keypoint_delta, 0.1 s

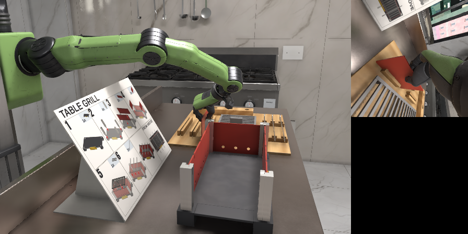R 106 359 1123, 14 83 54, -97 0 25, 0, tips 15 40 124, 24 52 125, 6 53 125, -10 40 60. Base. Camera 1318, -1 30 95, 100 2 0

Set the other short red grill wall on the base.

R500500500501500500501500500t503518493i498492497m500491495r500501498 B500500500
